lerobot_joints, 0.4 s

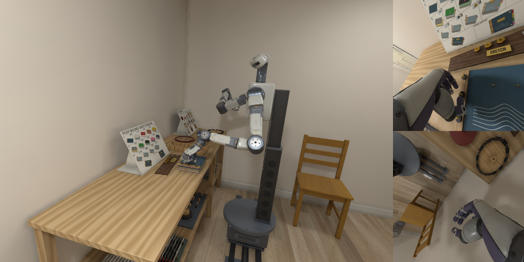R joints 61 3 65 99 84 104 87, 251 -566 335, -94 -3 -35, 34 -24 -91, 13, tips 15 33 124, 24 61 125, 7 61 125, -10 40 66, -21 39 59. L joints -13 35 3 108 8 -67 48, 440 434 51, 0 0 -100, -82 -58 0, 11, tips 17 -28 107, 17 -66 108, 6 -43 73, -10 -41 64, -21 -39 59. Torso joints 799. Base. Camera 41 1583 590, 29 -93 -25, -95 -31 5
{"right_j1.pos": 61.1, "right_j2.pos": 2.9, "right_j3.pos": 65.2, "right_j4.pos": 98.8, "right_j5.pos": 83.7, "right_j6.pos": 103.7, "right_j7.pos": 86.5, "right_grip.pos": 14, "right_thumb_x.pos": 14.6, "right_thumb_y.pos": 32.9, "right_thumb_z.pos": 124.1, "right_index_x.pos": 23.7, "right_index_y.pos": 60.6, "right_index_z.pos": 125.0, "right_middle_x.pos": 6.8, "right_middle_y.pos": 61.1, "right_middle_z.pos": 125.1, "right_ring_x.pos": -10.2, "right_ring_y.pos": 40.4, "right_ring_z.pos": 65.8, "right_little_x.pos": -21.2, "right_little_y.pos": 39.5, "right_little_z.pos": 59.3, "left_j1.pos": -13.0, "left_j2.pos": 35.0, "left_j3.pos": 2.6, "left_j4.pos": 108.2, "left_j5.pos": 8.0, "left_j6.pos": -67.3, "left_j7.pos": 48.3, "left_grip.pos": 12, "left_thumb_x.pos": 17.3, "left_thumb_y.pos": -28.2, "left_thumb_z.pos": 106.7, "left_index_x.pos": 17.5, "left_index_y.pos": -65.8, "left_index_z.pos": 107.6, "left_middle_x.pos": 5.8, "left_middle_y.pos": -43.0, "left_middle_z.pos": 73.4, "left_ring_x.pos": -9.9, "left_ring_y.pos": -41.0, "left_ring_z.pos": 63.8, "left_little_x.pos": -21.5, "left_little_y.pos": -39.0, "left_little_z.pos": 58.7, "t1.pos": 798.6, "forward.pos": 0.0, "left.pos": 0.0, "turn_left.pos": 0.0}

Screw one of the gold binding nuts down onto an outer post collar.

{"right_j1.pos": 61.0, "right_j2.pos": 2.9, "right_j3.pos": 65.2, "right_j4.pos": 98.8, "right_j5.pos": 83.8, "right_j6.pos": 103.7, "right_j7.pos": 86.6, "right_grip.pos": 14, "right_thumb_x.pos": 14.7, "right_thumb_y.pos": 32.2, "right_thumb_z.pos": 124.1, "right_index_x.pos": 23.7, "right_index_y.pos": 60.5, "right_index_z.pos": 125.0, "right_middle_x.pos": 6.8, "right_middle_y.pos": 61.0, "right_middle_z.pos": 125.1, "right_ring_x.pos": -10.3, "right_ring_y.pos": 40.2, "right_ring_z.pos": 65.8, "right_little_x.pos": -21.0, "right_little_y.pos": 39.6, "right_little_z.pos": 58.9, "left_j1.pos": -12.9, "left_j2.pos": 37.2, "left_j3.pos": 3.9, "left_j4.pos": 112.3, "left_j5.pos": 10.3, "left_j6.pos": -71.6, "left_j7.pos": 48.5, "left_grip.pos": 12, "left_thumb_x.pos": 17.3, "left_thumb_y.pos": -28.3, "left_thumb_z.pos": 106.7, "left_index_x.pos": 17.4, "left_index_y.pos": -65.6, "left_index_z.pos": 107.4, "left_middle_x.pos": 6.0, "left_middle_y.pos": -43.4, "left_middle_z.pos": 74.3, "left_ring_x.pos": -9.9, "left_ring_y.pos": -40.0, "left_ring_z.pos": 65.9, "left_little_x.pos": -21.4, "left_little_y.pos": -38.9, "left_little_z.pos": 59.4, "t1.pos": 799.2, "forward.pos": 0.0, "left.pos": 0.0, "turn_left.pos": 0.0}
